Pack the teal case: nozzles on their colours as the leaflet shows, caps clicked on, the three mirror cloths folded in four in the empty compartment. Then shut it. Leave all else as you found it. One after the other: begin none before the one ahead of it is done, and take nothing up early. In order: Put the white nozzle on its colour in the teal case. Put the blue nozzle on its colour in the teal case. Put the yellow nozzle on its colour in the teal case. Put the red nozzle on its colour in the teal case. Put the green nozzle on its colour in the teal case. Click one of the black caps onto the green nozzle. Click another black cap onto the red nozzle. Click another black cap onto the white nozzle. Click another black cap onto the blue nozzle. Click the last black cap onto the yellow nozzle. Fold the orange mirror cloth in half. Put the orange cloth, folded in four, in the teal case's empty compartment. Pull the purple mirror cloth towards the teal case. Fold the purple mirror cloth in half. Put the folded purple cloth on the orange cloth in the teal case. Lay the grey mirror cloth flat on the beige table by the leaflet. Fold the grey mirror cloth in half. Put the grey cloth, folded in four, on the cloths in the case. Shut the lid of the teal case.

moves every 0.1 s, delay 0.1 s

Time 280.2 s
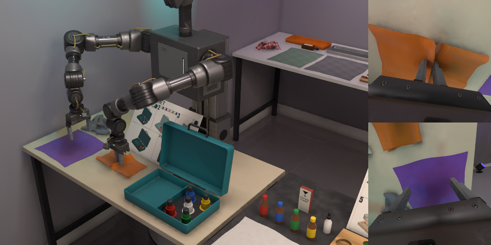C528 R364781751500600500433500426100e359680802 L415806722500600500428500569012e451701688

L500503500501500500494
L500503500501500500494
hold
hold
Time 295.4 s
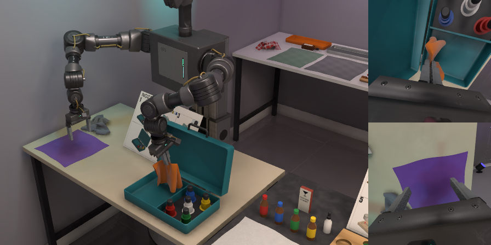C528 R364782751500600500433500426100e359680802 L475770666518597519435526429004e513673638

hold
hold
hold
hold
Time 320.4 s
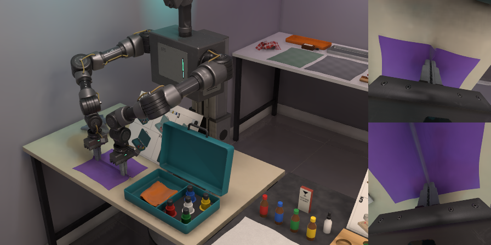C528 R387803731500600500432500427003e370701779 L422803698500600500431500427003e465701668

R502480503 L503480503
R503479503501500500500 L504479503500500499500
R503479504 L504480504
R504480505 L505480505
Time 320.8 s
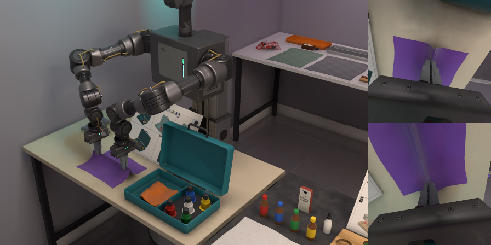C528 R388796732500600500432500427003e369696780 L424796699500600500431500427003e465696667

R505480506 L506480506
R506480507 L506480506
R507481508 L506481507e500484499
R506481508 L506481507
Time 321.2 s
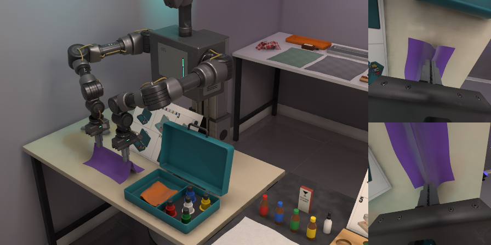C528 R391787734500600500432500427003e367691782 L426787701500600500431500427003e466691665

R506481507 L507481508
R506481507 L507481508
R508482509 L508482509
R508483510 L508483509
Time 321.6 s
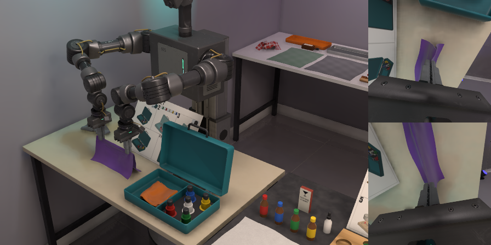C528 R394778738500600500432500427003e366684785 L429778705500600500431500427003e467683665

R508485510 L508485509
R507488509e501484501 L507488508e500485501
R505492506e502482499 L506491507e498483504
R504494504e502486499 L504494505e498486504
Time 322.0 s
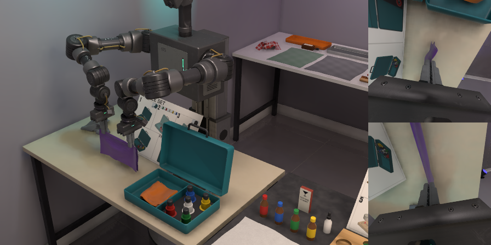C528 R397773741500600500432500427003e366679786 L432773708500600500431500427003e467679665

R502497503 Le499493502
L501499501
hold
hold
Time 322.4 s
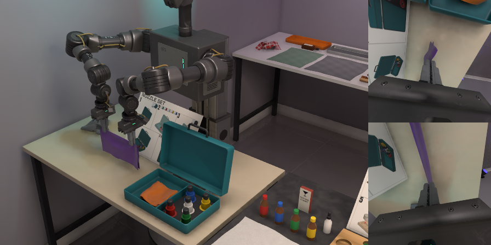C528 R398772742500600500432500427003e366676786 L433772709500600500431501427003e466675666

hold
hold
hold
hold
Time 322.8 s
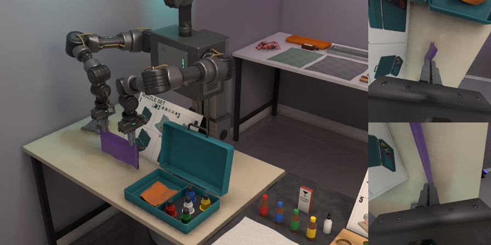C528 R398772742500600500432500427003e366676786 L433772709500600500431501427003e466675666

hold
hold
hold
hold
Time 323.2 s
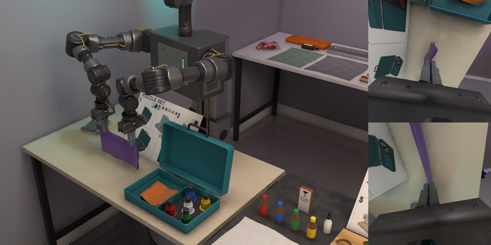C528 R398772742500600500432500427003e366676786 L433772709500600500431501427003e466675666

hold
hold
hold
hold
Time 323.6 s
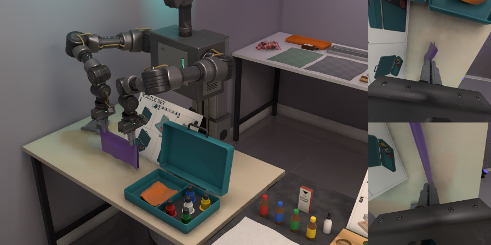C528 R398772742500600500432500427003e366676786 L433772709500600500431501427003e466675666

hold
hold
hold
hold
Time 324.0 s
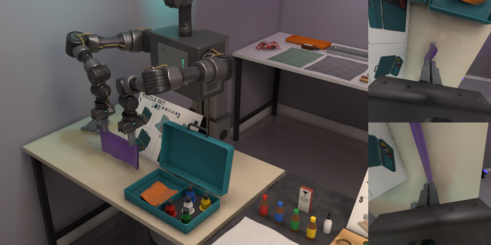C528 R398772742500600500432500427003e366676786 L433772709500600500431501427003e466675666

hold
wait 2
R502503501 L501503501
R503507502 L502507502
R503510502 L501511502
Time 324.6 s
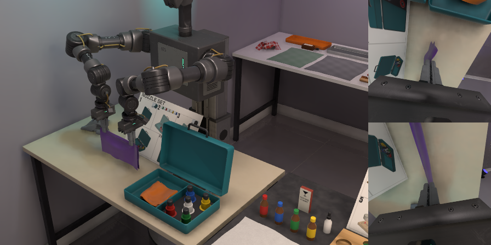C528 R398772742500600500432500427003e366676786 L433772709500600500431501427003e466676666

R501512500 L499512500
R497511495501500499500 L495511496501499500500
R493509491502500498500 L492508492502499499500
R490507489502500498500 L491507489502500498500
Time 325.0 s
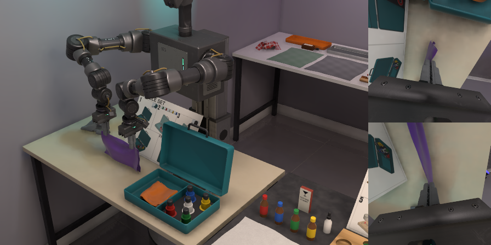C528 R398777742501600501432501427003e366680785 L433777709501600501432501427003e465680666

R490508489502500499500 L491508488502500498500
R491508489502500499500 L491509489502500499500
R492509489 L491509489502500499500
R491510489501500499500 L491510490502500499500
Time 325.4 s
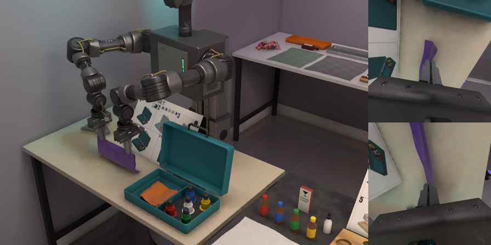C528 R394780737503600504432505427003e367683782 L428780705504600504432505427003e466683666

R492511490502500498500 L492511491502500499500
R492511491 L492512491
R492511491501500499500 L492511490501500499500
R492511491501500499500 L493511491501500498500
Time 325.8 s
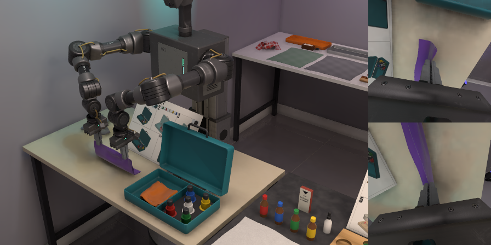C528 R390785733506600507432509427003e369686779 L425785700505600507432509427003e465686666

R493512491501500499500 L493512492501500499500
R493513492501500499500 L492513491501500499500
R493513492501500499500 L493513491501500499500
R492513491501500499500 L493513492501500499500
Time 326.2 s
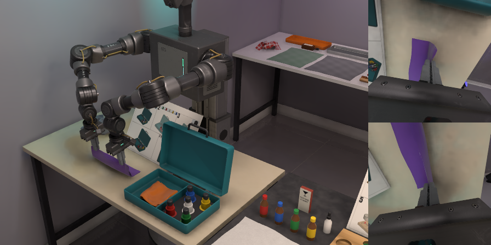C528 R387790729507599508432511427003e372690775 L421790697508599508432511427003e464690668

R493513491 L493512492501500500500
R493512492501500500500 L493512491501500500500
R493513492501500499500 L493513492501500499500
R493513492 L493513492
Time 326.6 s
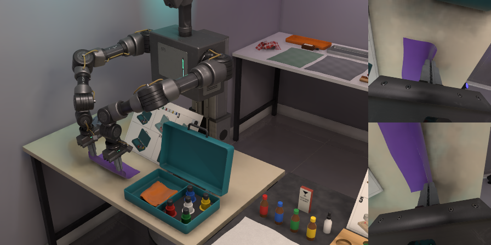C528 R383797725509599510432514428003e376696770 L418797693509599510432514428003e461696671

R493513492 L493513492
R494511493501500500500 L494512493500500500500
R496509494 L495509495501500500500
R497507495 L497507495
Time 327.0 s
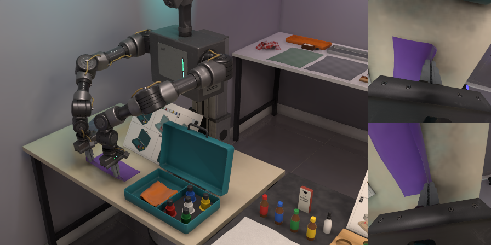C528 R380801722510599511432515428003e379699766 L415801690510599511432515428003e460699674

R498506497 L498505497
L498503499
hold
hold
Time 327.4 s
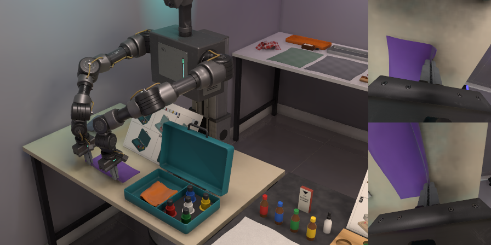C528 R379804721510599511432515428003e381701764 L414804688510599512433515428003e459701676

hold
R499500499499500500520 L500500499499500500520
R498500498498500501500 L499500498498500501500
R497500497498500502500 L498500498498500502500
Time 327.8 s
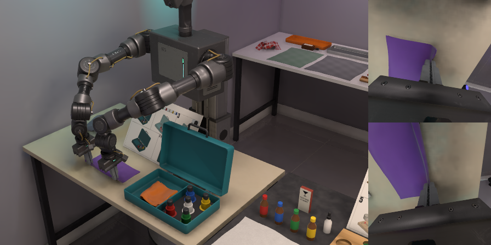C528 R379804721510599511432515428003e381701765 L414804688510599511432515428003e459701676

R498500497498500502500 L497499497498500502500e500495499
R499500497498500502500 L498499497498500502500
R498499498498500502500 L498499498498500502500
R498499498498500502500 L498500498498500502500
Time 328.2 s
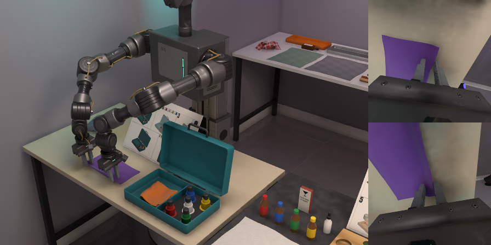C528 R378804720507599508432511427023e380701766 L413804687507599508432511427023e459700675

R498499498498500502500 L498500498498500502500
R499500499 L499500498
hold
hold
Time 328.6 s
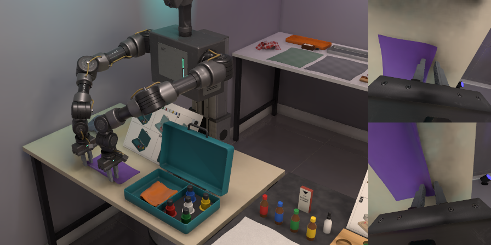C528 R377804719505600506432507427023e379700766 L412804686505600506432507427023e460700674

hold
R498501497499500501500 L497500497498500501500
R496501495498500501500 L494500494497500502500
R495497494497500502500 L495493495497500502500
R496493495 L497486497497500502500
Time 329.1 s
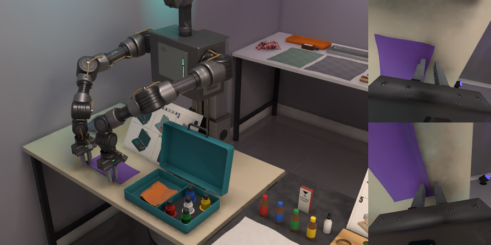C528 R376804718504600504432506427023e380700766 L411804685503600504432505427023e459700675

R498488497498500502500 L499480501
R500485500 L501479503498501501524
R499483503499500501500 L501482506499504501500
R499484505499500501518 L500486508499507501500
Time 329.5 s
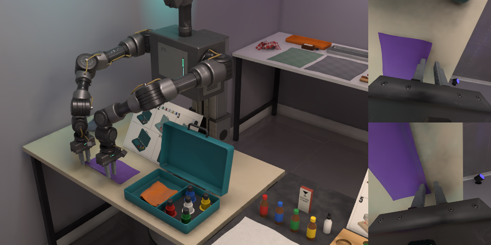C528 R375799717501600502432502427023e378697768 L410796685501600500431501427023e460694673

R499486507 L499491509500511500500
R498487510499500500500 L499493509500514500500
R497490513 L500494510500515500500
R496491514500499500500 L499493510500515500500e495488505
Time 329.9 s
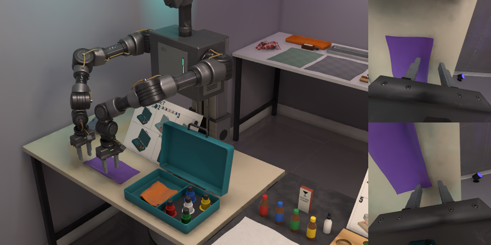C528 R375793720500600500432500427041e374692772 L410792688500600500421500439047e460690673

R497493515 L499493512500515500500
R497493515 L499493512500515500500
R496493515 L500493512500516500500
R496493514 L500493512500515500500
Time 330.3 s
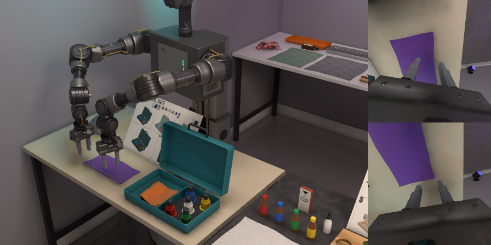C528 R373790726500600500432500426041e370689778 L410789693500600499409499458047e458685675

R497493514 L500494511500515500500
R497493515 L499494510500515500500
R496493515 L499495510500515500500
R496493515 L498496510500515500500
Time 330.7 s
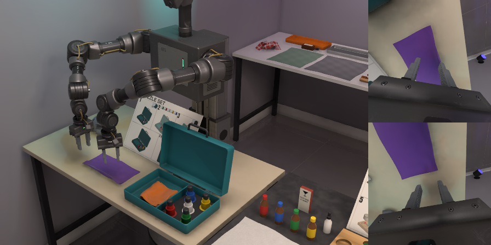C528 R372787732500600500432500426041e366686784 L410786698500600499402499480047e457682677

R496493515500499500500 L498496510500515500500
R496493515 L498496510500515500500
R496494515 L499497510500515500500
R496494515 L498497510500515500500e498501503
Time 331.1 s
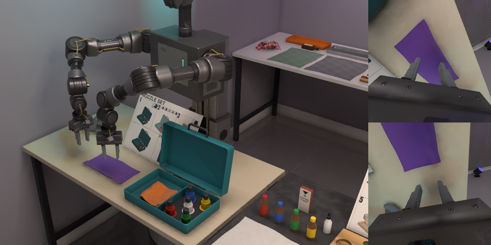C528 R370784739499600500433499426041e363683791 L409785702499600499400499502047e455679680

R496495515 L498498509500515500500
R495495515e496493512 L498498509500515500500
R494496515 L497498510500515500500
R495496515 L497499510500515500500e496501506
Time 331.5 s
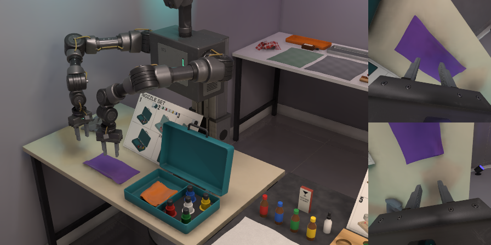C528 R368782745499600500433500426041e361681797 L408784706499600499403499525047e454679682

R494497516 L497499509500515500500e497505504
R494497515 L497499508500515500500
R494498514 L498500508500515500500
R494498515 L498499508500515500500e497500506
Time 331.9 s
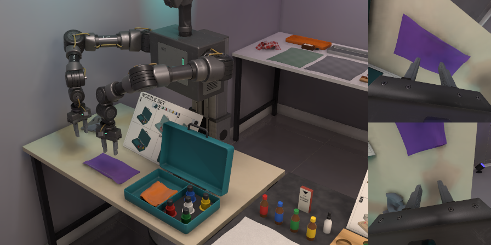C528 R366780752500600500433500426041e359679803 L407783710499600500411500546047e452679685

R494498513 L498499507500513500500e499505501
R495498511 L498499506500511500500e499504501
R497498508 L498499504500509500500
R498499506 L499500503500506500500
